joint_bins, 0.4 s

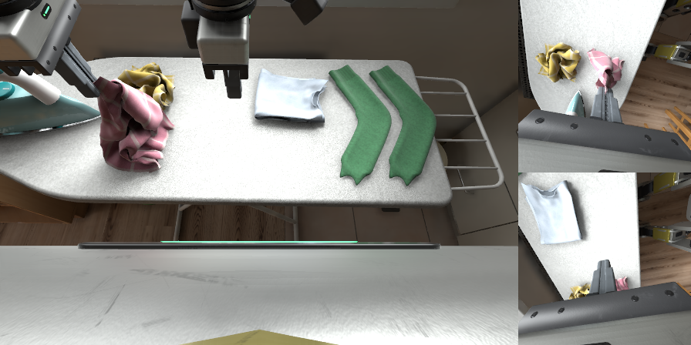R joints 99 10 -93 102 -82 86 1, 357 36 1050, 1 1 -100, -100 0 -1, 0. L joints 106 65 -101 124 98 -88 -31, 356 243 1054, 0 -1 -100, -100 0 0, 2. Torso joints 476. Base. Head 0 66. Camera 100 0 1326, 41 0 -91, 0 -100 0

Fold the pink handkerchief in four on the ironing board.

131 134 130 134 131 131 128 0 131 122 130 129 131 124 136 4 128 128 128 128 128 128
